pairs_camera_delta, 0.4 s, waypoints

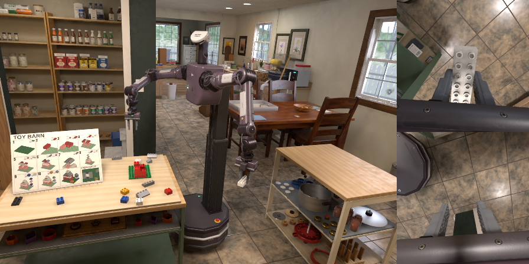R -498 -29 2003, -5 94 33, -99 -2 -11, 44. L 248 260 1433, -6 94 33, 85 22 -48, 30. Base. Camera 789, 5 -94 -33

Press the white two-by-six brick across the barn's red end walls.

R: position x=+0 y=+0 z=+0 | L: position x=+0 y=+0 z=+0 rotation rx=-0.1 ry=+0.0 rz=+0.0 grip=-30 | base forward=-8 left=+72 turn_left=-12.3
